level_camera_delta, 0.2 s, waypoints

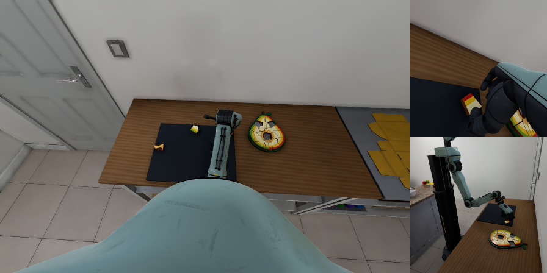R 131 732 537, 1 100 0, 51 0 86, 29, tips 22 23 129, 22 90 130, 8 52 90, -13 49 79. Base. Camera 1632, 0 83 55, 100 0 0

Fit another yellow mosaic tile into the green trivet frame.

R500500501500464501501t500501500m500500500r500500500 B500500500
